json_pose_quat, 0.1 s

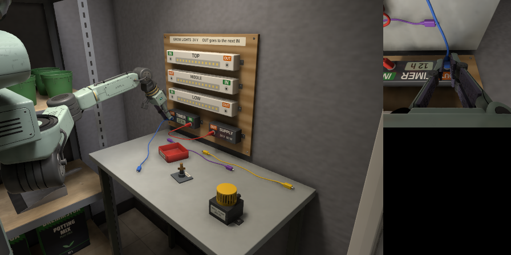R 903 302 920, 50 -5 -87, 10 100 0, 13. Base. Camera 80 -639 1323, 68 64 -35, 68 -73 -2
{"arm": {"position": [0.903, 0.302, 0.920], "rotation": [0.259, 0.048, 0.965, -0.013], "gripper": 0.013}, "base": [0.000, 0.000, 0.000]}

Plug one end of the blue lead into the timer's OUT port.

{"arm": {"position": [0.902, 0.301, 0.921], "rotation": [0.259, 0.052, 0.964, -0.014], "gripper": 0.028}}
